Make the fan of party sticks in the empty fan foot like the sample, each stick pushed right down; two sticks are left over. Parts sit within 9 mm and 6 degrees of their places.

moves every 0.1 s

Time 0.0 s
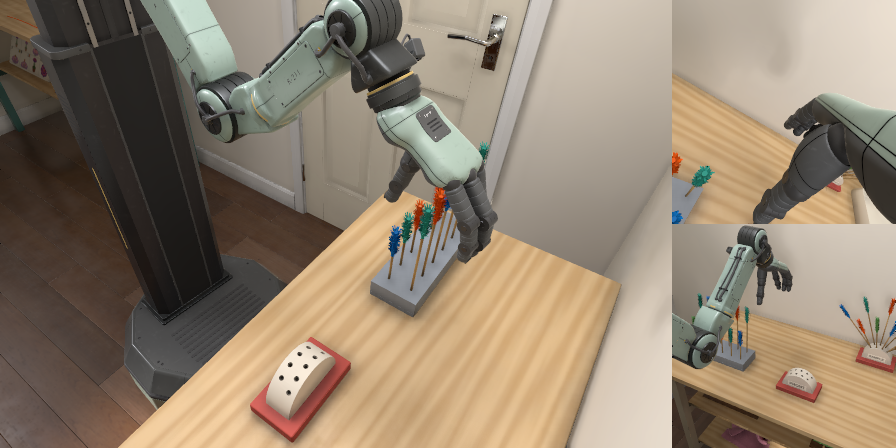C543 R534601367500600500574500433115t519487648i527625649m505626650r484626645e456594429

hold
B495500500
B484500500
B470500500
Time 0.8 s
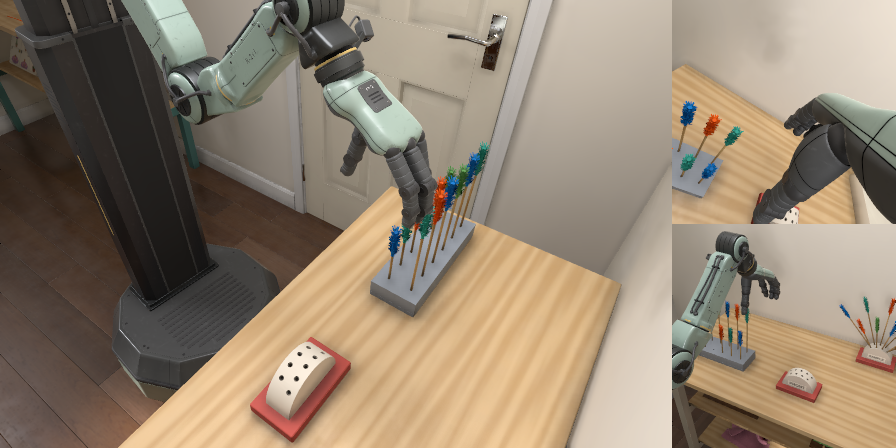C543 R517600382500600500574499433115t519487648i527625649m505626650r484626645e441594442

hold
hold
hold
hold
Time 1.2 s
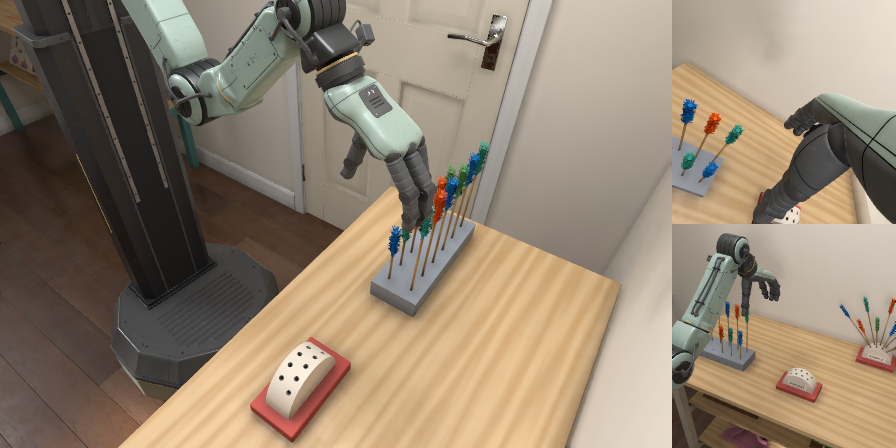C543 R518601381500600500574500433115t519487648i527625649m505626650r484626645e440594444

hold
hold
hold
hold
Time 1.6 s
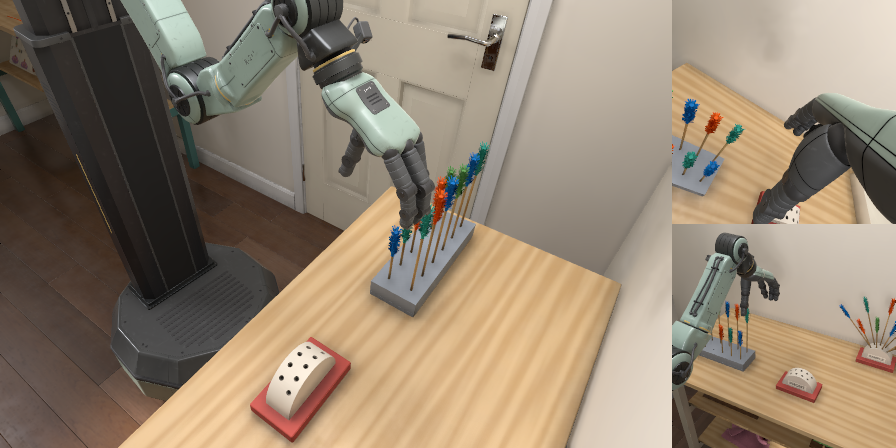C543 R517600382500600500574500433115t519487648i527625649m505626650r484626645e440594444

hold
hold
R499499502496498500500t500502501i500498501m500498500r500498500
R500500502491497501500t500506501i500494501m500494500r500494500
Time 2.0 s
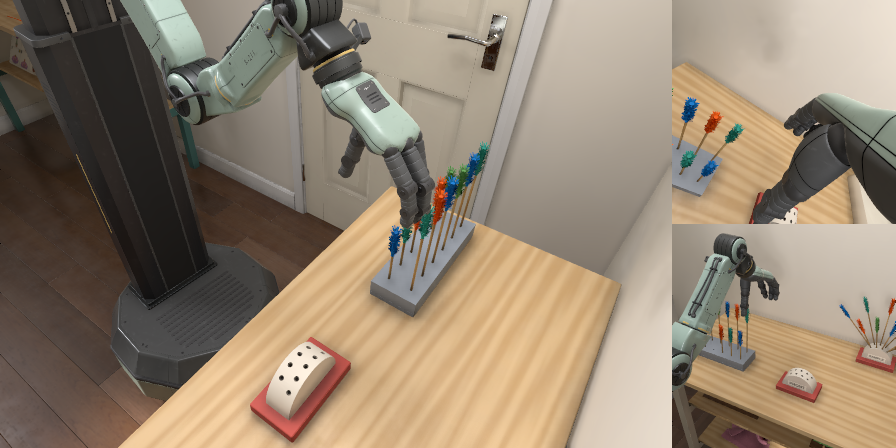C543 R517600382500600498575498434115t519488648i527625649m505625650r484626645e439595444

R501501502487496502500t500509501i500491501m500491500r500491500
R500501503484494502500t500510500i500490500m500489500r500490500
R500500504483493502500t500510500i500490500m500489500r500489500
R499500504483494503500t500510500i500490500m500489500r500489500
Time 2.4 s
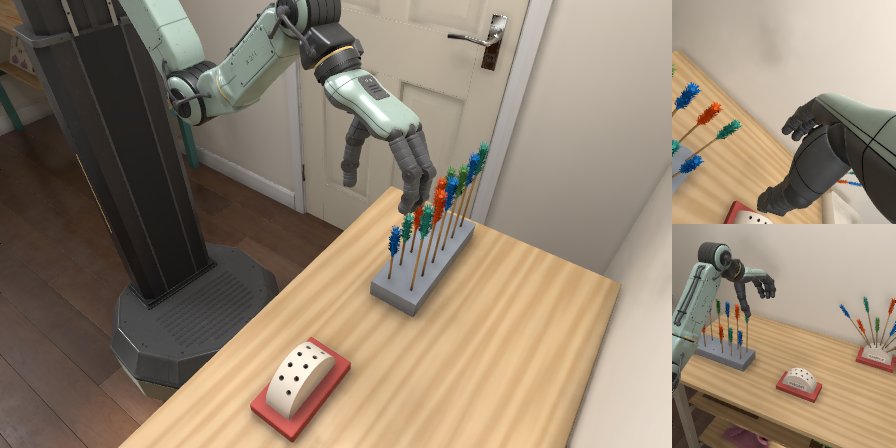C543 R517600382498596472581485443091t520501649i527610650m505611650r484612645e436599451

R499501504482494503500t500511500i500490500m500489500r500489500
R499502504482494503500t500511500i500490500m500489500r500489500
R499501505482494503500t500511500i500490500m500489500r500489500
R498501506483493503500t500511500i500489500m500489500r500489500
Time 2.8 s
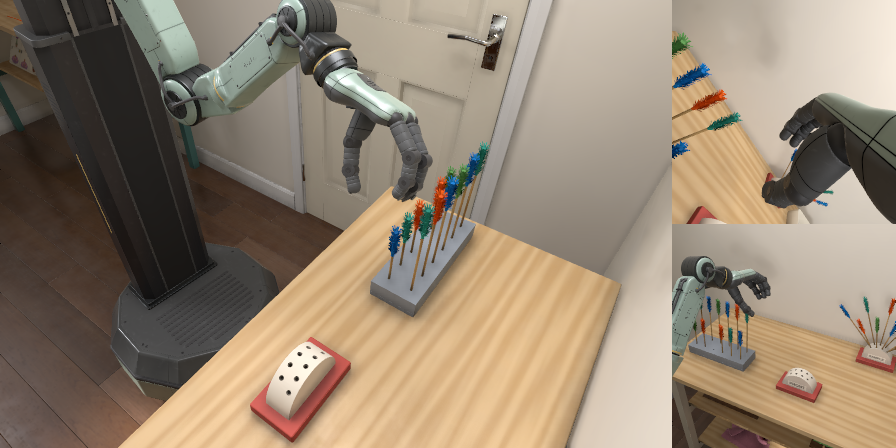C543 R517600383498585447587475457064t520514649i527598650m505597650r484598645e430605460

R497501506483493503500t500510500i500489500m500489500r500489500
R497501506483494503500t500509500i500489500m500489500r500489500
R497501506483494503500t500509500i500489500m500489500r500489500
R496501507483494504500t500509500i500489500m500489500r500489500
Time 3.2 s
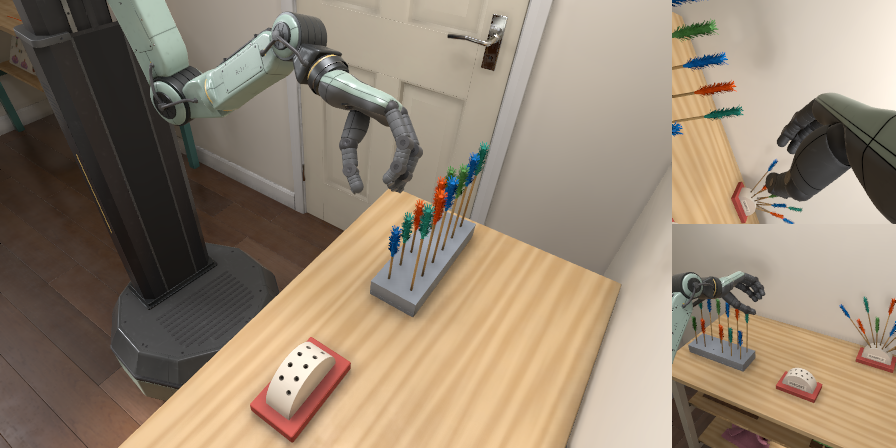C543 R516600385501568426591469473039t520526649i527584650m505584650r484584646e421609467

R495500508483494504500t500510500i500494500m500495500r500495500
R494499508484494503500t500505500r500496500
R495500507488495502500t500506498i500494498m500497499r500498500
R496500505492497502500t499500500i500498500m500498500
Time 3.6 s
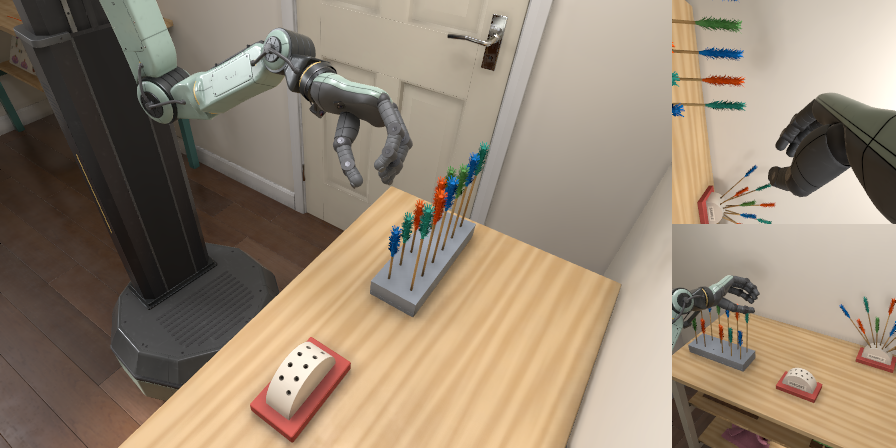C543 R513599388505551414594469487024t520534648i527576649m505578650r484578646e412612473

R498500502496498501500t500499500i500499500m500499500
Rt501509498i500496499m500499499
Rt500500501i500501500m500499500
Rt500501500i500499500
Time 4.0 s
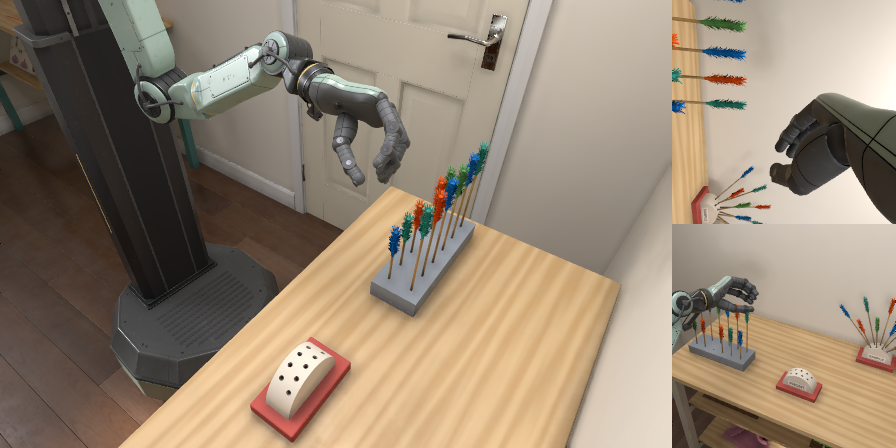C543 R513599388506549413595469489020t520537648i527575649m505577649r484578645e410612474

R501501502499500500500t500506499i500497499m500497500
R503508511496497500500t500499500i500501500m500500501
R505517522492494501500m500501500
R505524532489490501500
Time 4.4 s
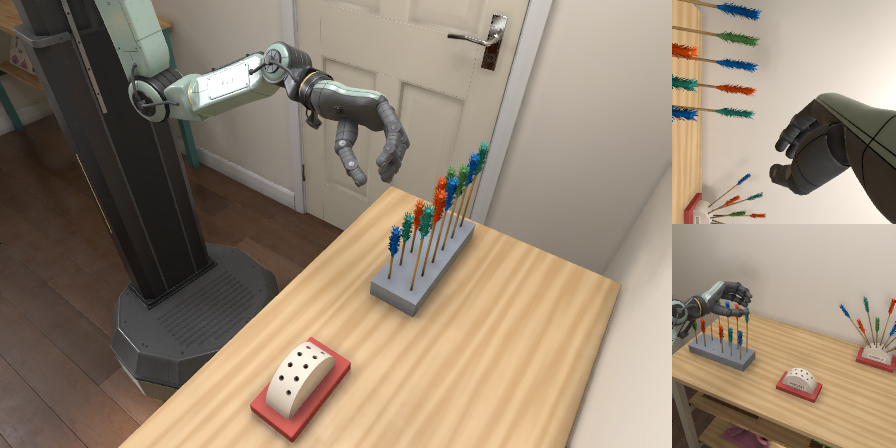C543 R515603394511541410595469498021t520536648i527576649m505577650r484578645e406613477

R505527537488488501500t500498501
R504528538489487501500
R503529537490485501500
R503529535490485502500
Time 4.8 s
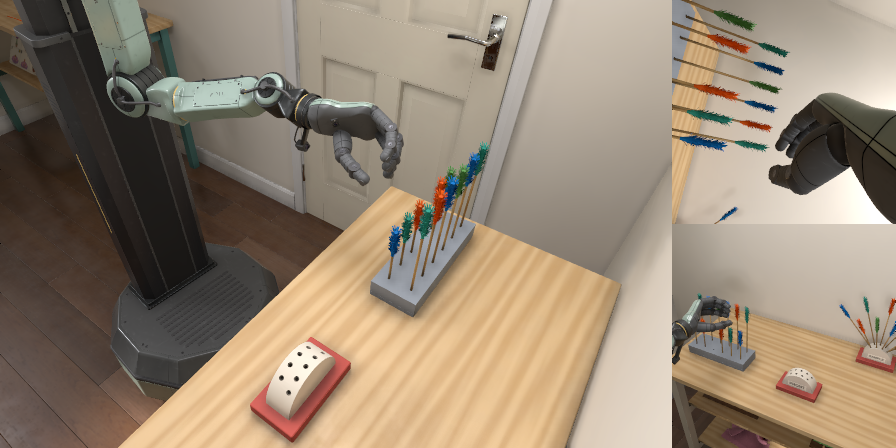C543 R517615411530526408593473523023t519535649i527577650m505577650r484578645e392613483

R503529533491485502500
R505530530492484502500
R506531526492484503500
R507533522492484504500
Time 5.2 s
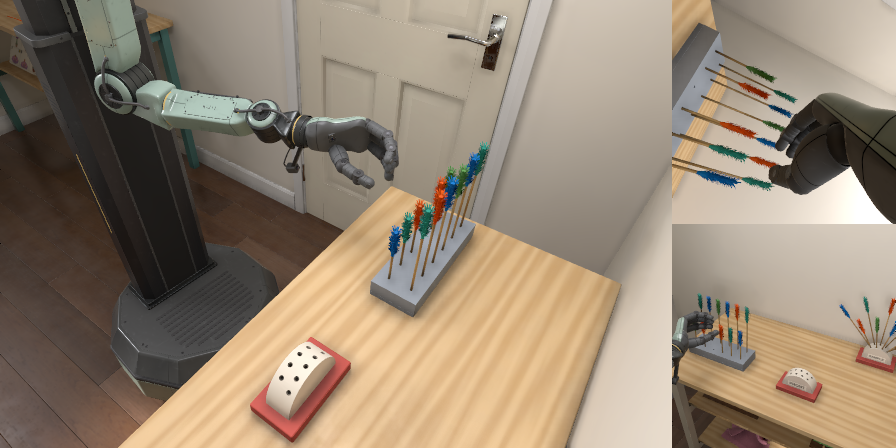C543 R520628424550515415586481547023t519535649i527577650m505577650r484578645e385613486

R509534519492485504500
R512534514493486505500
R513534508494486505500
R511528504496489505500
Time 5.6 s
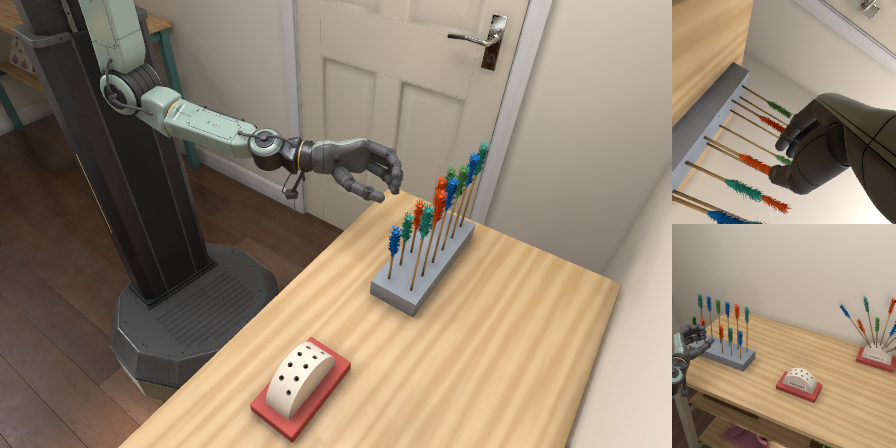C543 R526642430566511426575493566023t519535649i527577650m505577650r484578645e388613485

R508519500498493504500
R504510499499497502500
hold
hold
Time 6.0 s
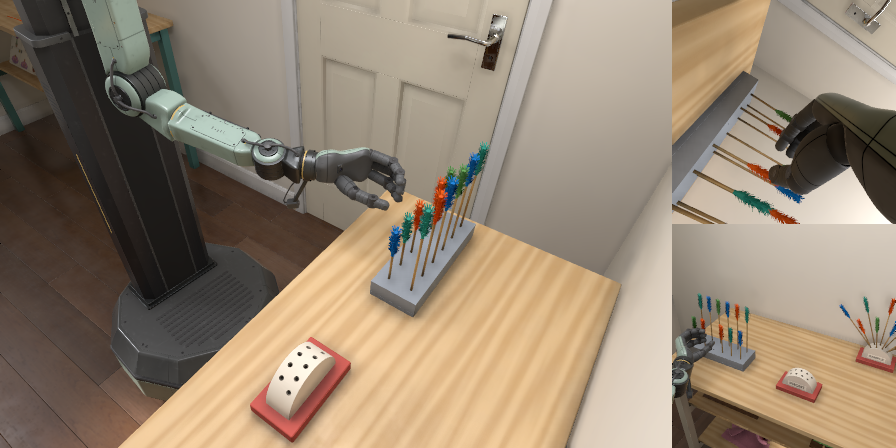C543 R528645430569511429572496569023t519535649i527577650m505577650r484578645e391613484

R506501494500499500500
R513502487499499501500
R517502483
R517503483
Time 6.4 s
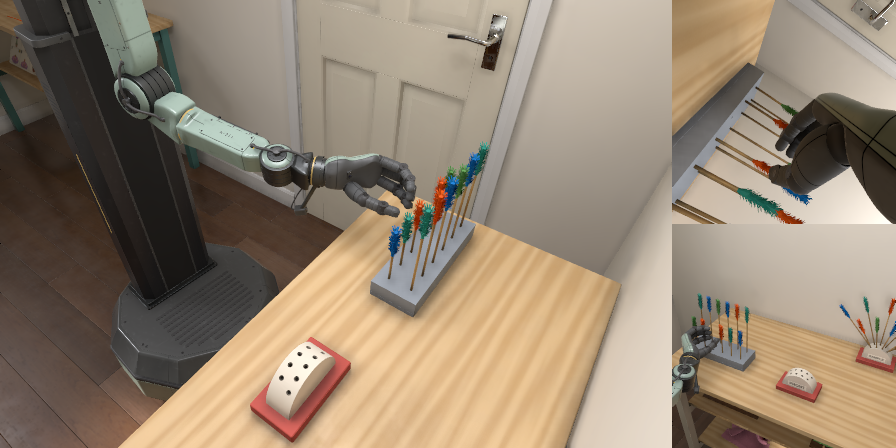C543 R532646426570511429571497570023t519535649i527577650m505577650r484578645e397613481

R516503484
R514502486
R511502488
R509502491
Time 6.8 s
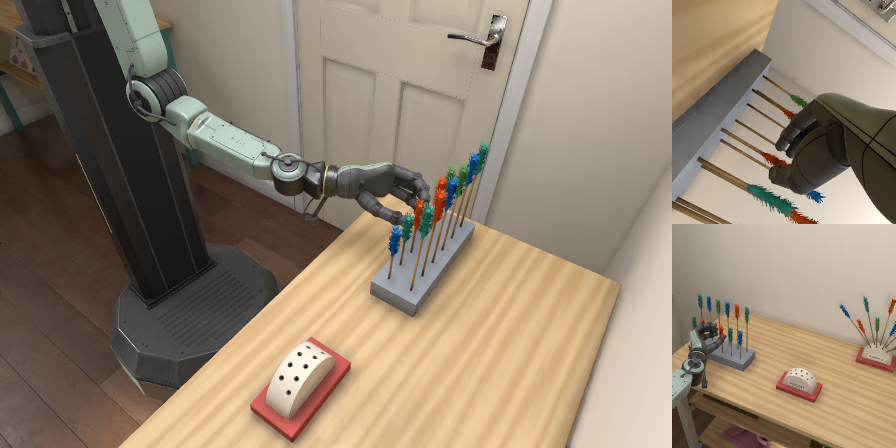C543 R539647419570511429572497570023t519535649i527577650m505577650r484578645e405613477

R505501495
hold
hold
hold
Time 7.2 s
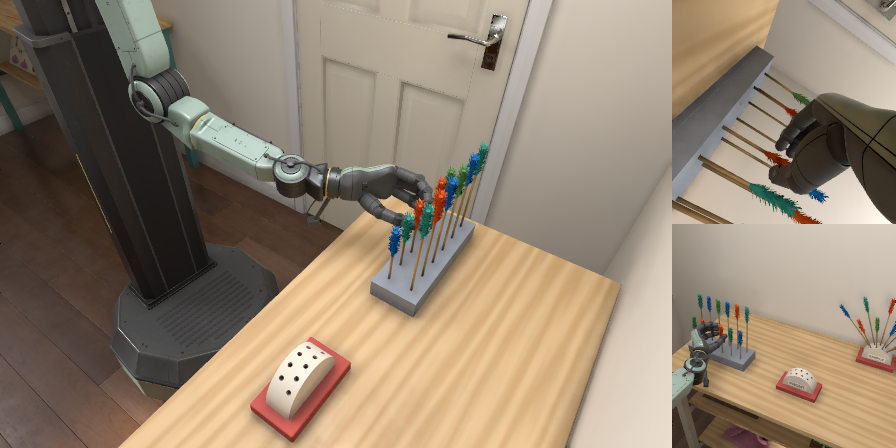C543 R540647418570511429572497570023t519535649i527577650m505577650r484578645e406613476

Rt500503499i500499500m500499500r500498500
Rt500506499i500496500m500495500r500495500
Rt500506500r500495500
Ri500496500m500495500r500495500
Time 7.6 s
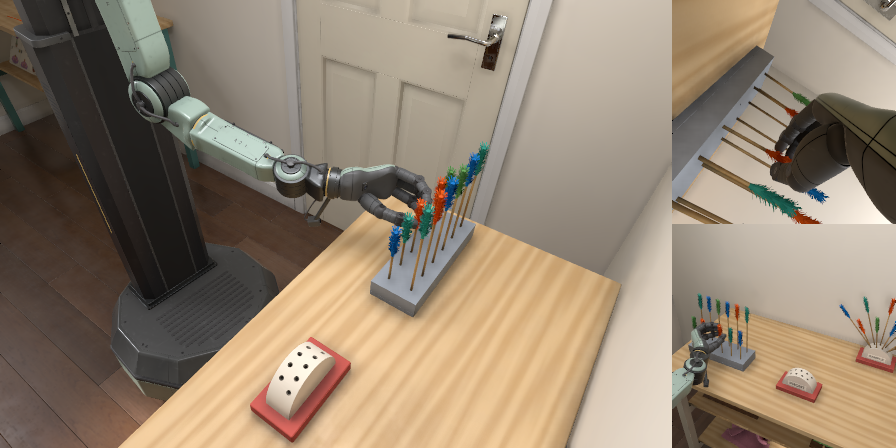C543 R540647418570511429572497570014t520540649i527573650m505573650r484573646e406613476

Rt500503500i500496500m500495500r500495500
Rt500498500i500496500m500495500r500499500
R500500500500499500500i500496500m500501500
Ri500495500m500502500
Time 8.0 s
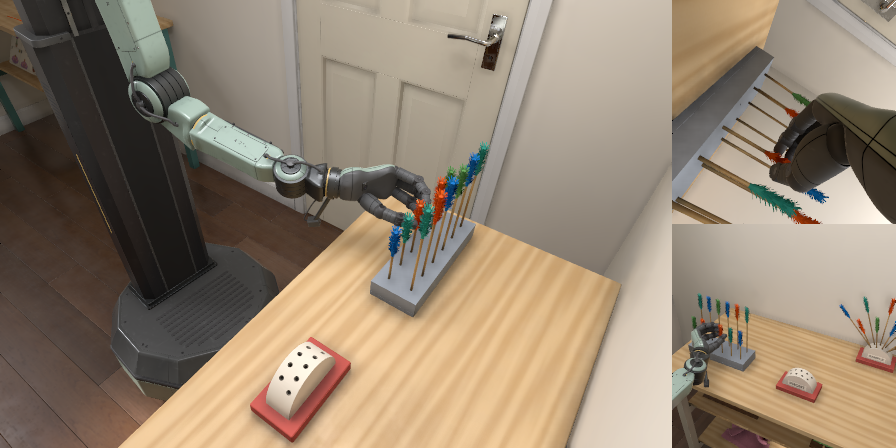C543 R540647418570511430571497570014t519537649i527569650m505571650r484572646e406613476

Rt500503500i501500500m500499500r500499500
Rt500505499i500500499r500499500
R500499500499500500500
R500497502498500500500i499498499m500498499r500499500
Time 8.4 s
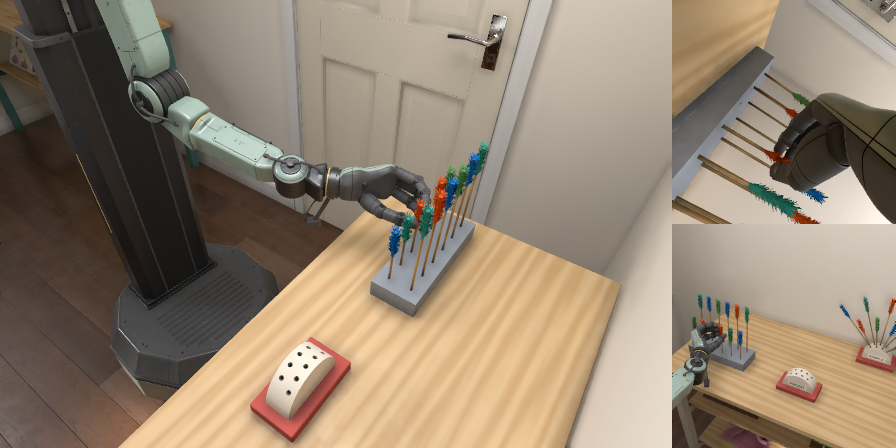C543 R540647418570510430571498570012t520539649i527570650m505570650r484571646e406613476

R500494503497500500500i500498500
R500486503497500500500
R500479501
R500477500
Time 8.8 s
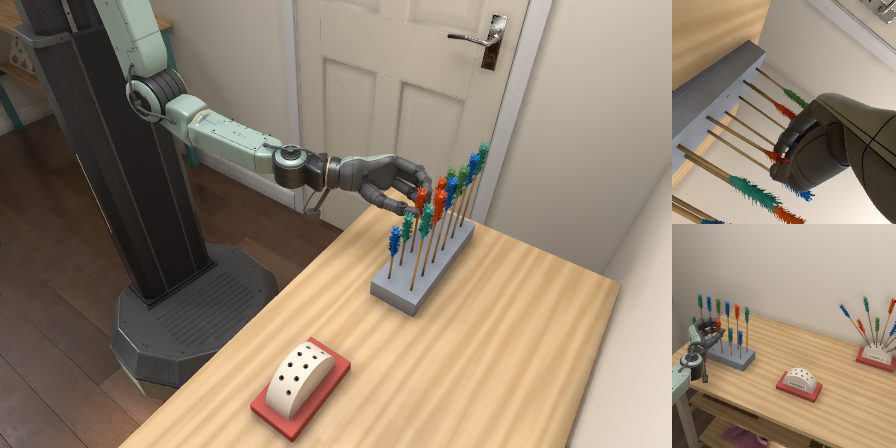C543 R540640419570508429571500570012t519539649i527570650m505570650r484570646e404613477

R500479500
R500487500
hold
hold
hold
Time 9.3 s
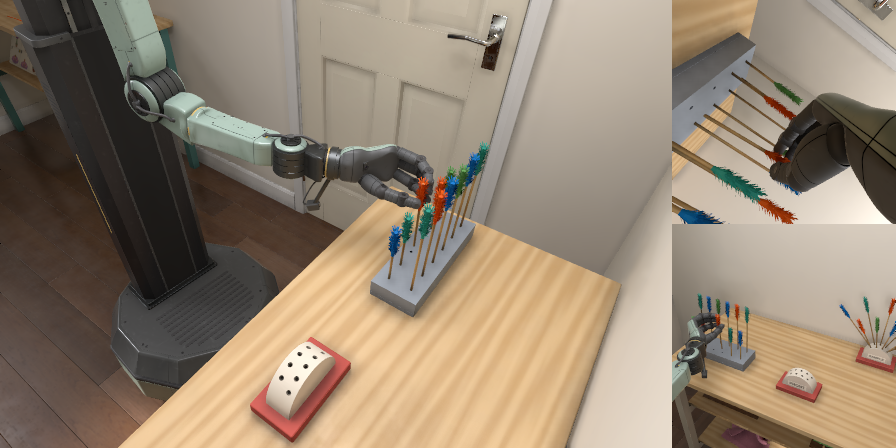C543 R540636419570508429571500570012t520539649i527570650m505570650r484570646e403613477

R489495499501501499500
R477489496
R467485487503501498500
R462484477504501497500
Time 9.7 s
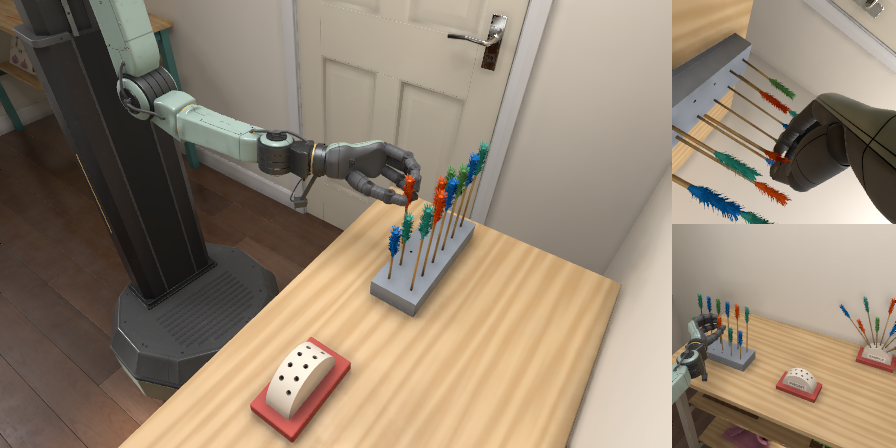C543 R531632416570509429572497570012t520539649i527570650m505570650r484570646e397613480

R462487468505502497500
R464490462505502497500
R466492459506502497500
R468493458506503496500
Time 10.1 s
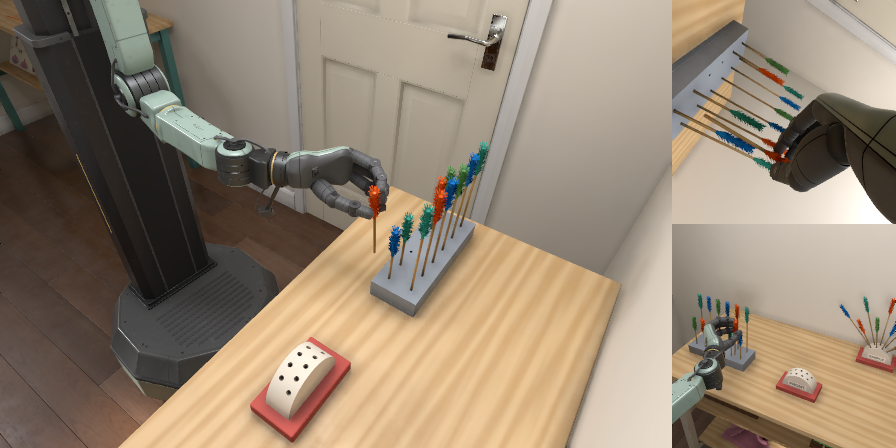C543 R515627401569512429572488568012t520539649i527570650m505570650r484570646e394613482

R470494456506503496500
R471495455506503496500
R471496454506503496500
R471498454506503497500
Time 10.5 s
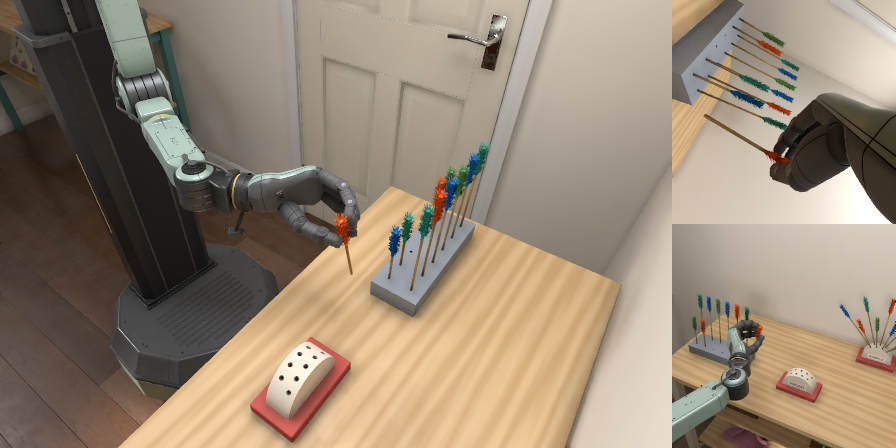C543 R502625381567515428574477564012t520539649i527570650m505570650r484570646e398613476

R472498454506503497500
R472499454507503497500
R472500454507503497500
R473501455506503497500
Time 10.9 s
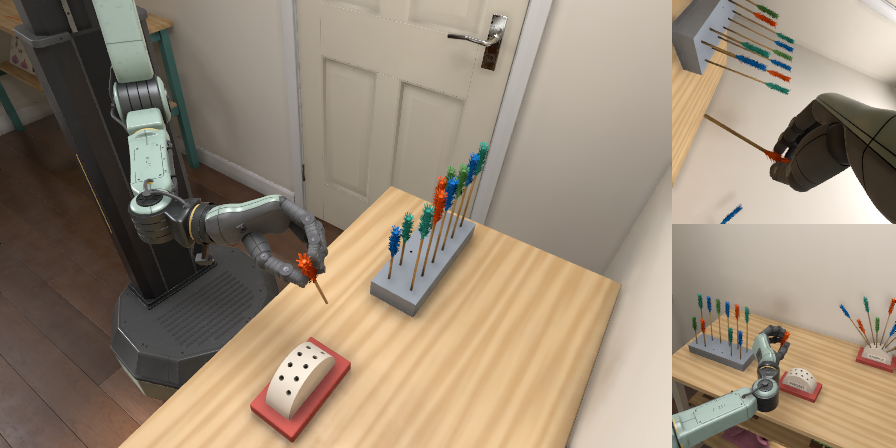C543 R491625364566518427574469559012t520539649i527570650m505570650r484570646e401612464

R473503455506503497500
R473504455507503496500
R473506455507503496500
R473509456507503497500
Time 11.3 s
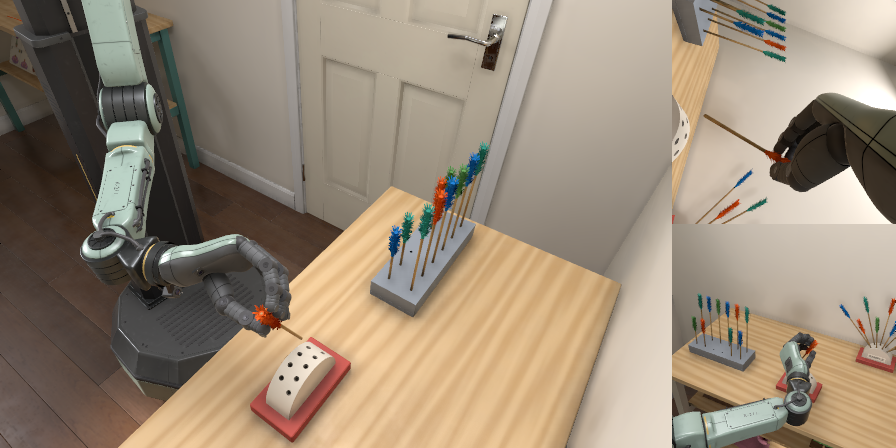C543 R477627341564522427574457552012t520539649i527570650m505570650r484570646e401607447

R475511461507503497500
R480513468506503498500
R489514482504502499500
R497513495503502499500
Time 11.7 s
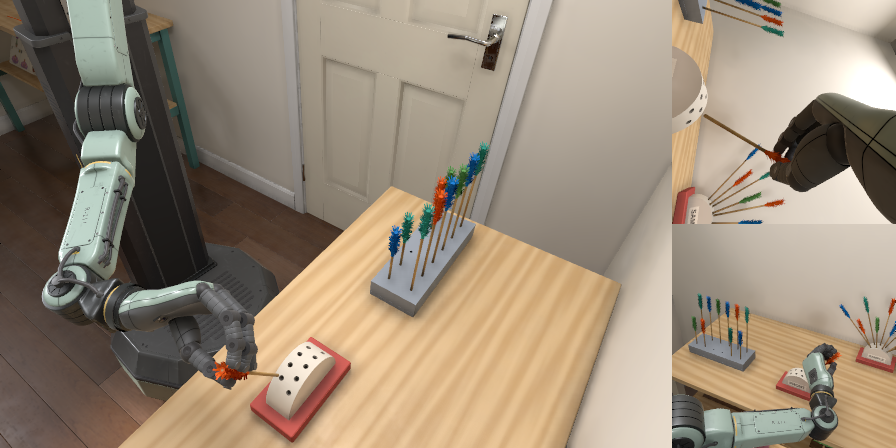C543 R469632327563526427573450546012t520539649i527570650m505570650r484570646e400601433

R501508501
hold
hold
hold
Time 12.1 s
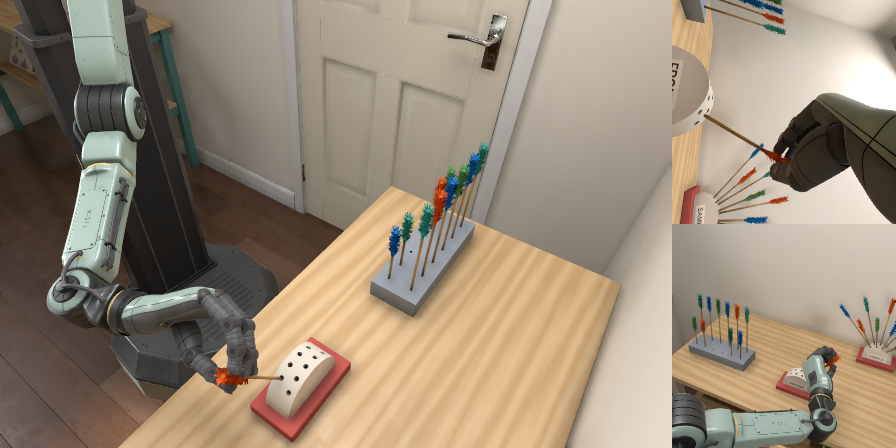C543 R469634327562527427574449544012t520539649i527570650m505570650r484570646e400600433

R500502501
R501504502
R502505503
R502505503
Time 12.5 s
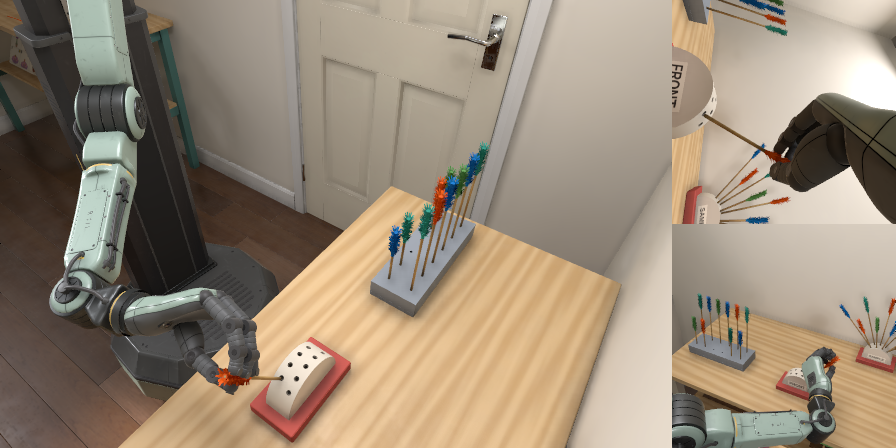C543 R469636328562527426574449544012t520539649i527570650m505570650r484570646e400601433

R501503502
hold
hold
R502504502
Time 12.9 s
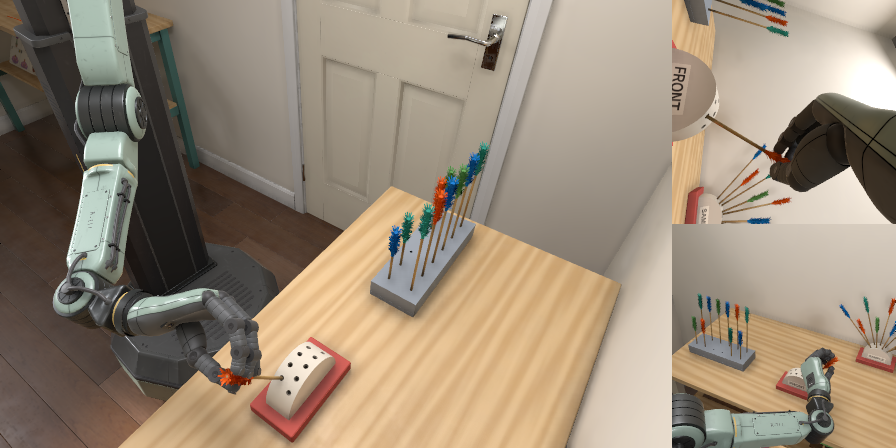C543 R469637328562527427574449544012t520539649i527570650m505570650r484570646e400601433

R503508504
R503509505
R502509504501500499500
R501508503502500498500
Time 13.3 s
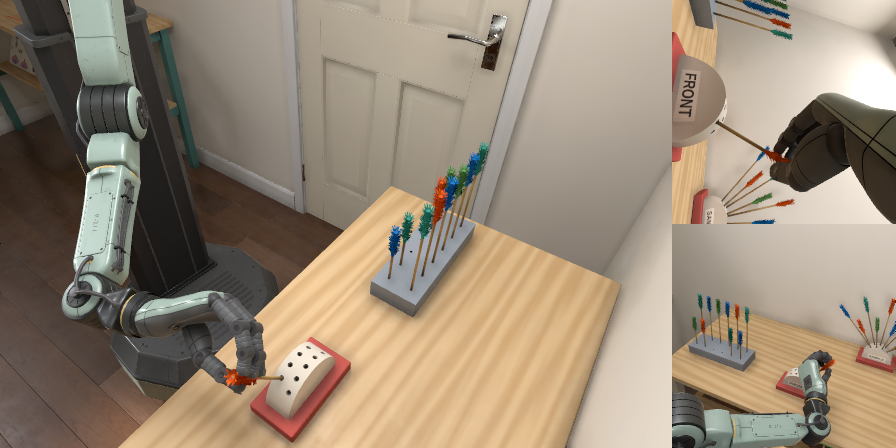C543 R471640330562527427574449544012t520539649i527570650m505570650r484570646e401601433

R501506502502500498500
R501504501
hold
hold
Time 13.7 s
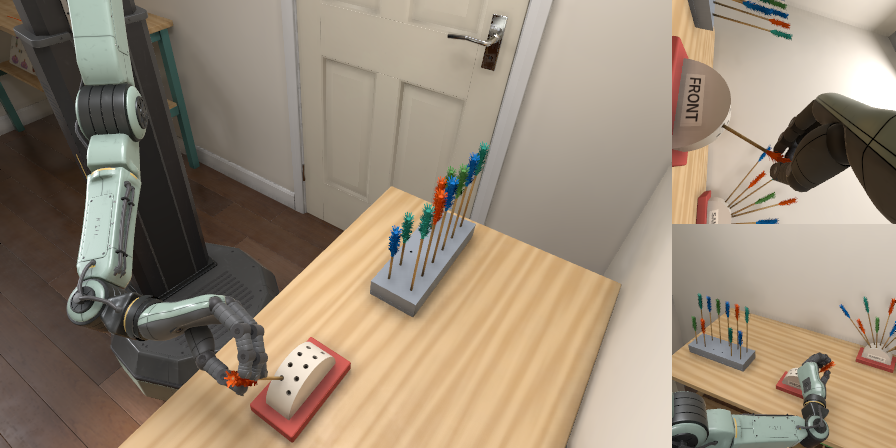C543 R471642331563527427573446543012t519539649i527570650m505570650r484570646e401600432

Rt501502500m500499500r500499500
Rt500501500i500499500r500499500
Rt500499500i500501500m500501500r500501500
hold
Rt500499500i500501500m500502500r500502500
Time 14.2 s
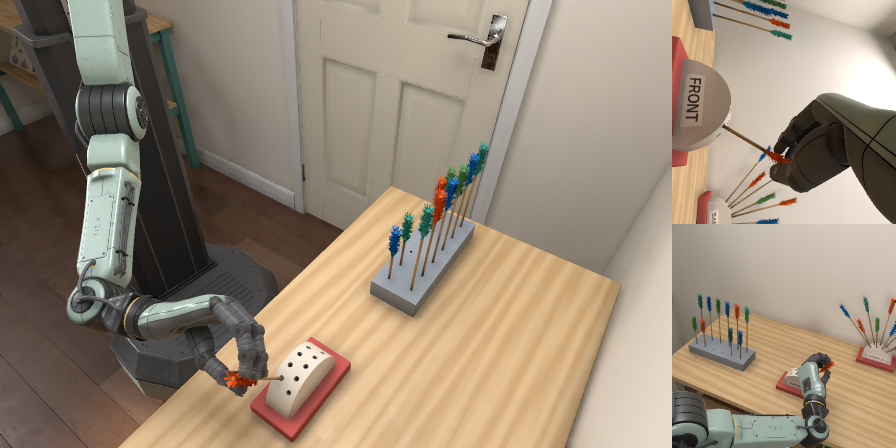C543 R471642331563527427573446543014t519537649i527571650m505571650r484571646e401600432

Rt500499500i500502500r500502500
Rt500497500i500503500m500503500r500504500
Rt500496500i500506500m500506500r500507500
Rt500498500r500505500
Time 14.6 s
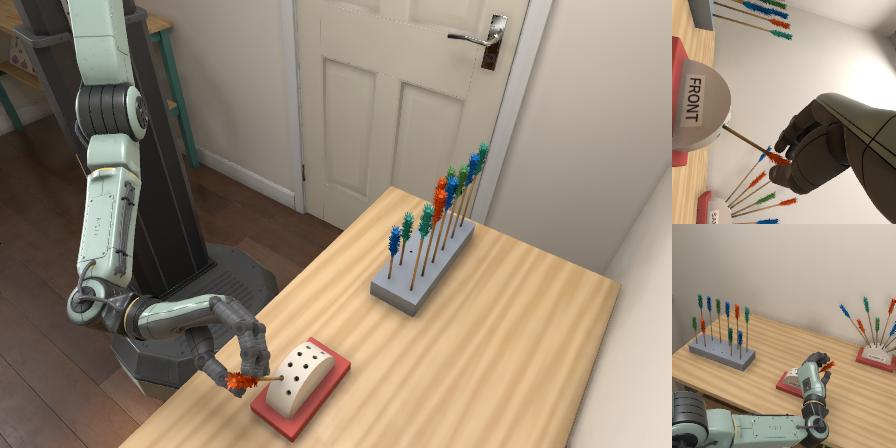C543 R471642331563527427573446543022t519534649i527575650m505575650r484576646e401600432

hold
Rt501501500
hold
R499499501
R493496508
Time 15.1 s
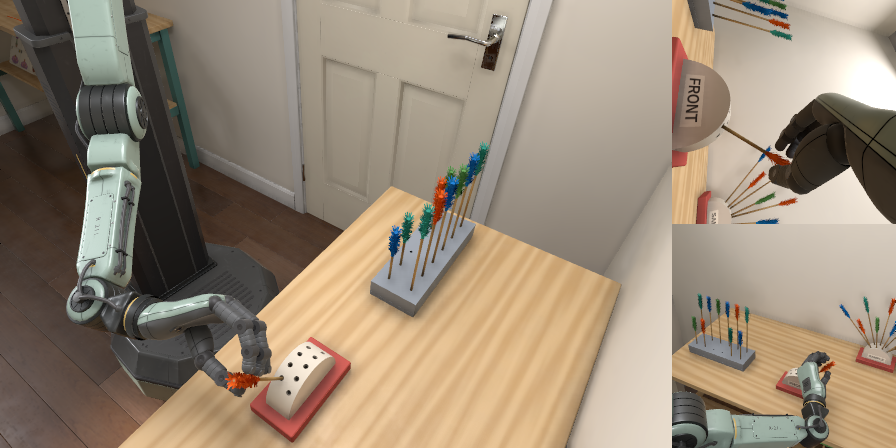C543 R470642331563527427573446543023t520535649i527577650m505577650r484578646e401600432

R487494518499499500500
R489495527496496501500
R496496531493492501500
R511500536491488502500
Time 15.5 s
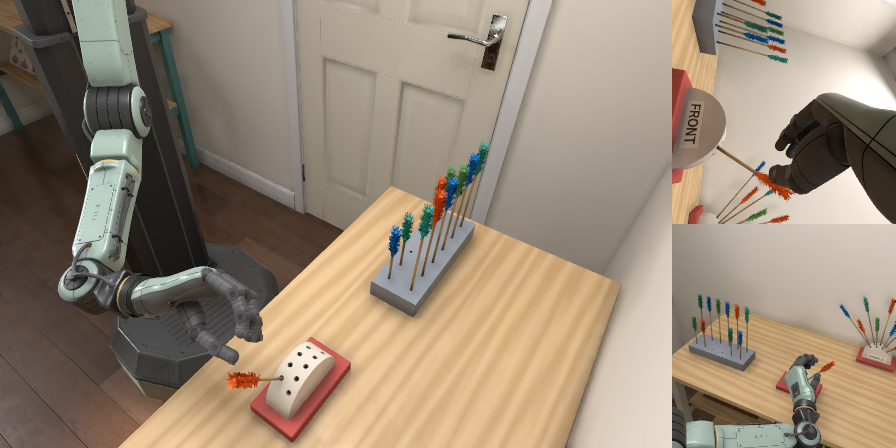C543 R467640344569523431569451553023t520535649i527577650m505577650r484578646e398606443

R524504540489486503500
R531505541489487503500
R534505540489487502500
R534505540489486502500
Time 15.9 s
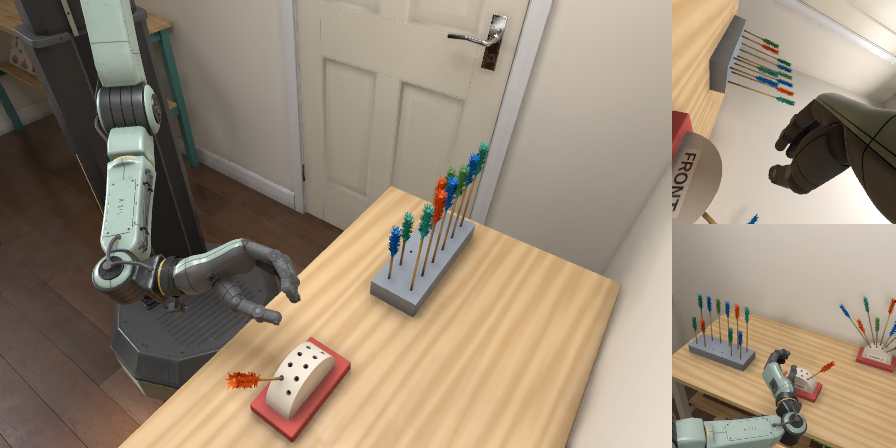C543 R480641360579516441560463571023t520535649i527577650m505577650r484578646e401608449

R534506540490487503500
R534505540490487503500
R533504540490487502500
R532505541491487502500
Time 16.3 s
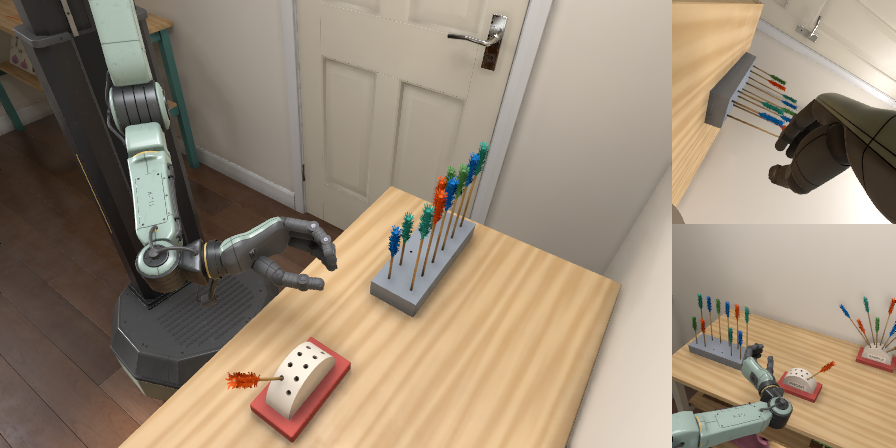C543 R495643379589511455546478586023t520535649i527577650m505577650r484578646e404609453

R532504541491488503500
R531504540491488503500
R529503537492489502500
R523503529494492501500
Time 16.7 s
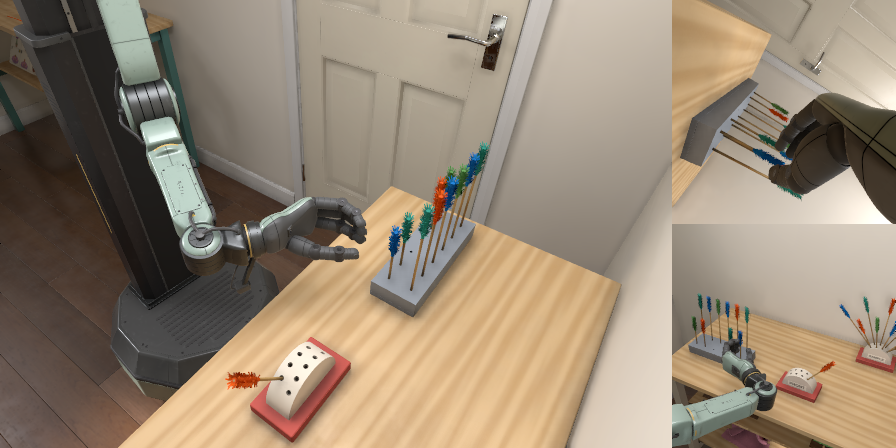C543 R510645399595509471530493595023t520535649i527577650m505577650r484578646e408609457

R515502520496495501500
R507501510
hold
hold
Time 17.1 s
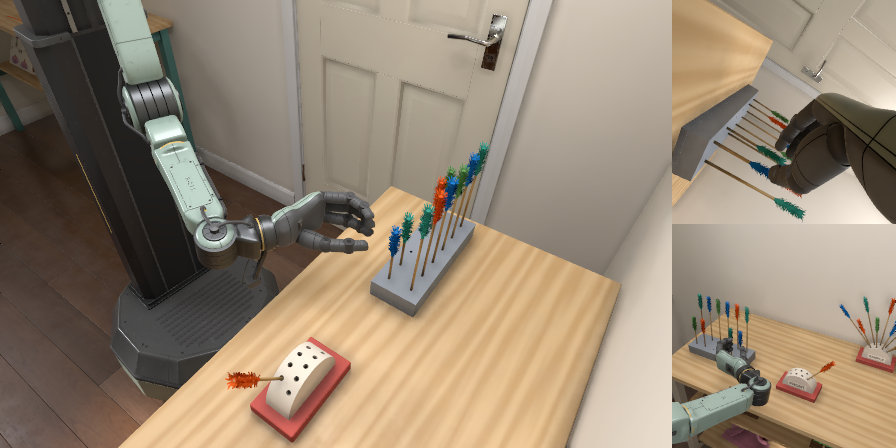C543 R513646403596509473527495596023t520535649i527577650m505577650r484578646e409610458

hold
R510500497
R519501494
R523502493
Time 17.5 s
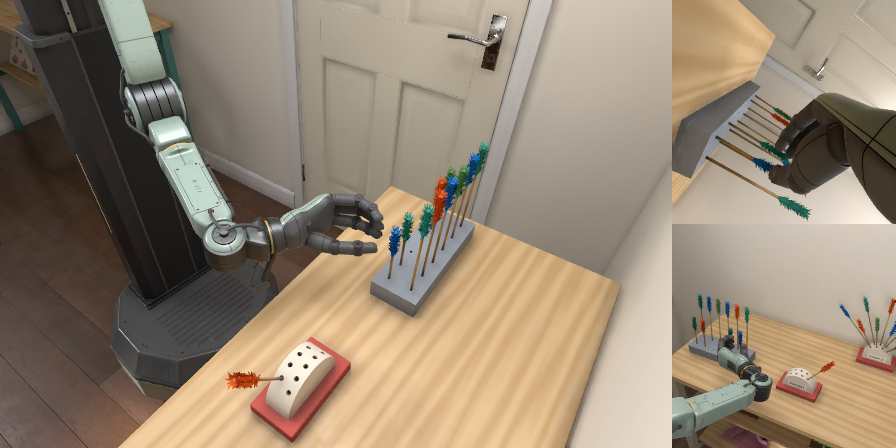C543 R518646401596509473527495596023t520535649i527577650m505577650r484578646e411608455

R522503493
R519502495
R514501496
R507500498
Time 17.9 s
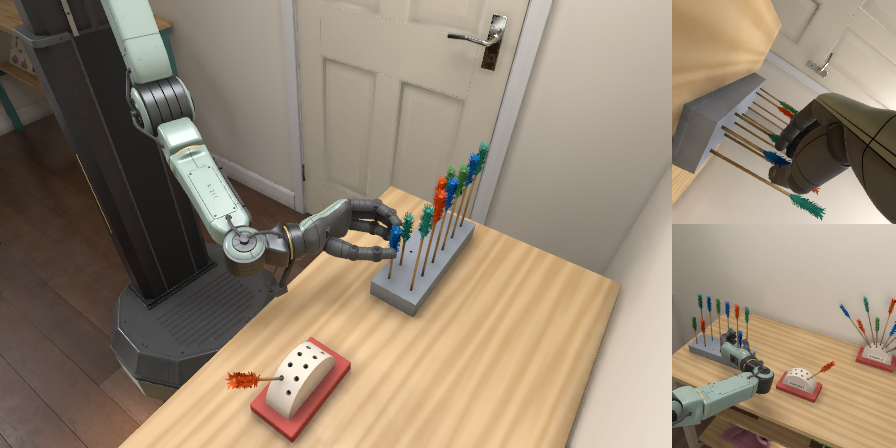C543 R526647399596509473527495596023t520535649i527577650m505577650r484578646e417605449

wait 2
R500500500
Rt500503500i500497500m500498500r500498500
Rt500506500i500494500m500494500r500494500
Rt500506500i500494500
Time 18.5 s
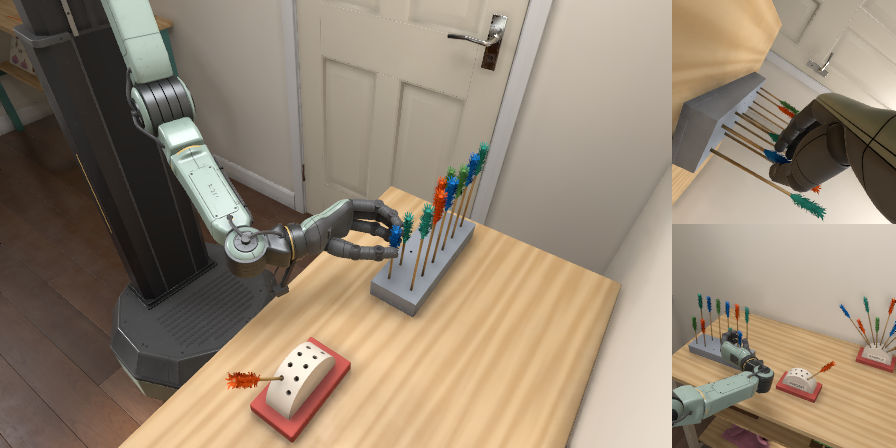C543 R526647399596509473527495596016t520539649i527573650m505574650r484574646e418605449

Rt500506500i500493500m500494500r500494500
Rt500501500i500493500m500494500r500494500
Rt500503499i500498499m500499499r500493500
R500500501499499500500r500498499
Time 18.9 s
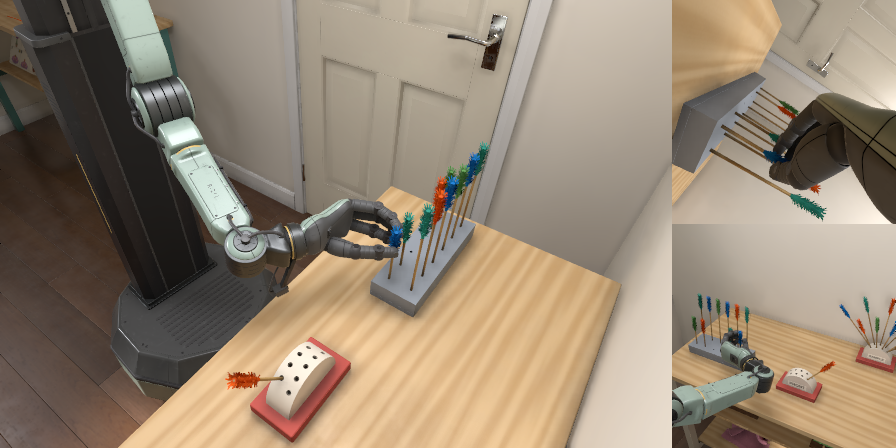C543 R526647399596509474527495596012t520538650i528569650m505570650r484568647e418605449

R500497502497499500500m500501499r500498499
R500493503497500500500r500498499
R500486503498500500500r500499499
R500479502
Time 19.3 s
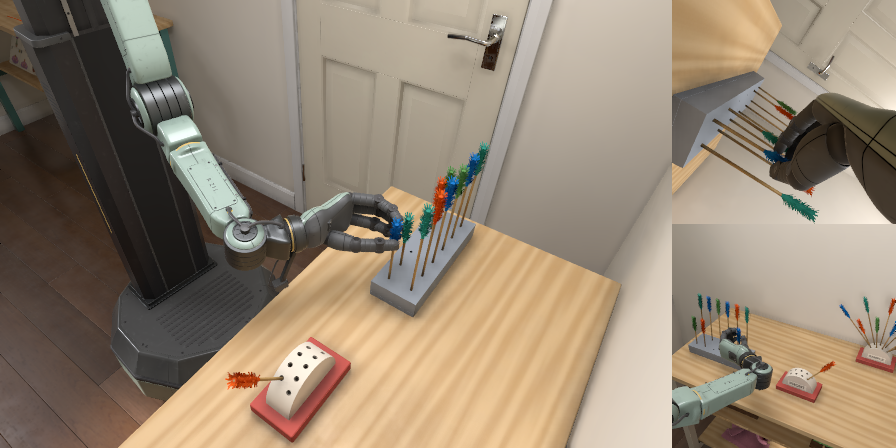C543 R526643400596508474526499596012t520539649i528570650m505571650r483569646e416606451

R500477501
R500479500
R500487499t500504499r501500500
hold
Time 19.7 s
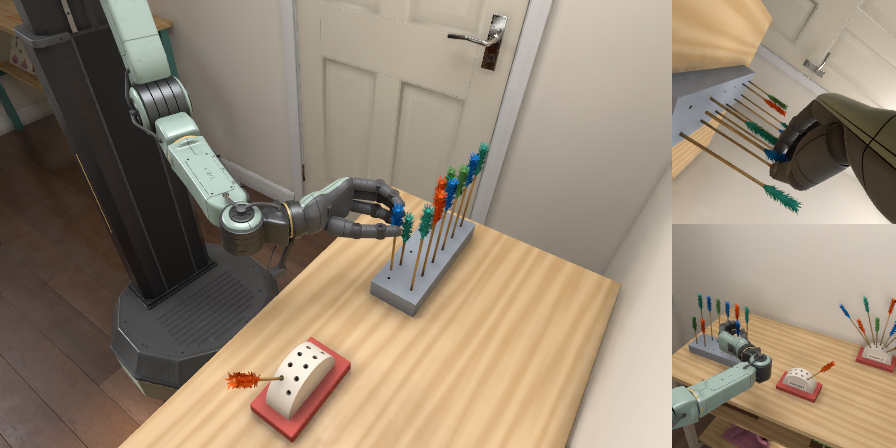C543 R526635400596508474526499596012t520539649i528571650m505571650r484569645e415607454

hold
R493499492500502499500
R486496483501504499500
R478494474502507500500
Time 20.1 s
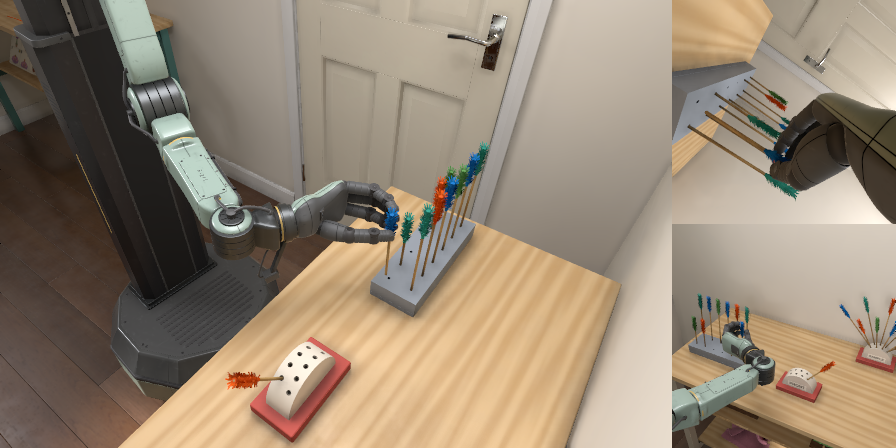C543 R522634395595508470530498595012t520540649i528571650m505571650r484570646e413607453

R473493468502509500500
R470492465502511499500
R470492464502512499500
R470492464502512500500
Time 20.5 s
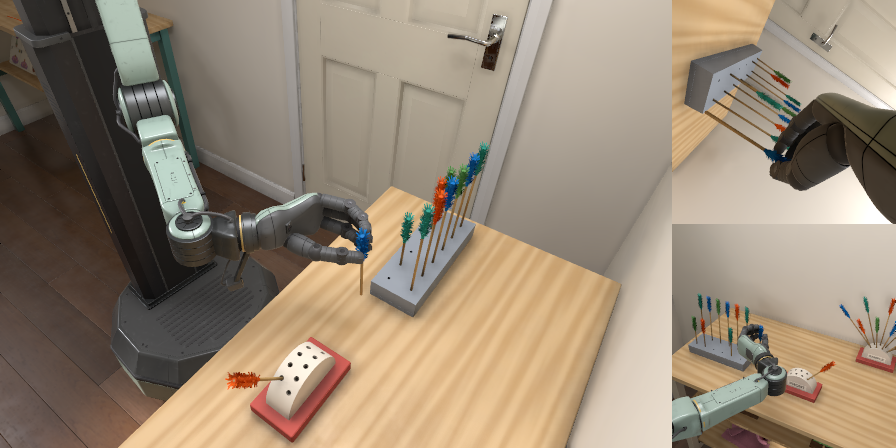C543 R508631378589508455546495589012t520540649i528571650m505571650r484570646e409608453

R470492464503513500500
R470491464503513499500
R471492465503513499500
R471492464503514500500
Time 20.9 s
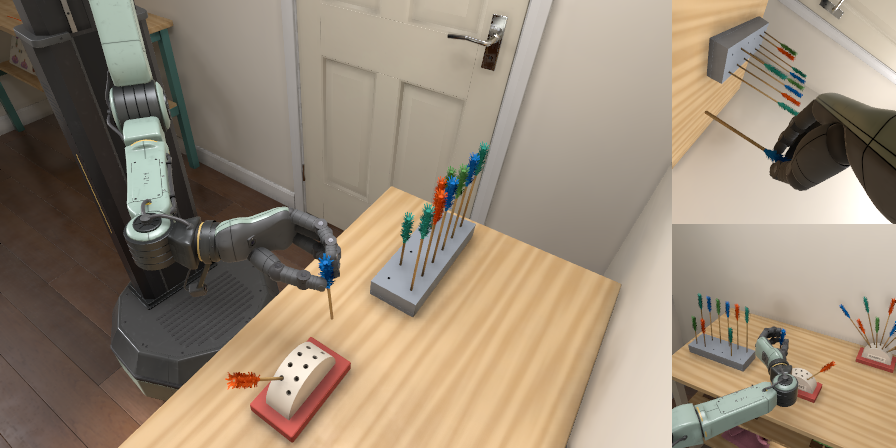C543 R495627361579511439562490578012t520540649i528571650m505571650r484570646e405609453

R471493464503514500500
R471493464502514499500
R472494466502514499500
R478498473503513500500
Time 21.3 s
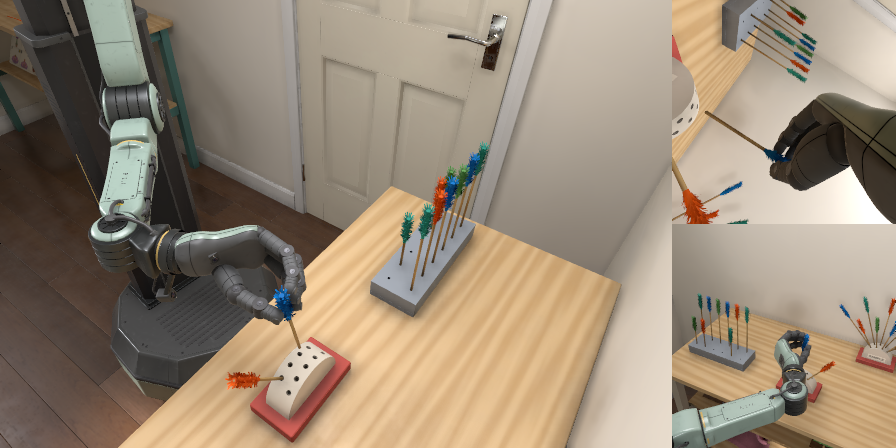C543 R483625347566512426575487565012t520540649i528571650m505571650r484570646e402608451

R485502481502510500500
R493507491501507500500
R498509498501504500500
R500506501500502500500
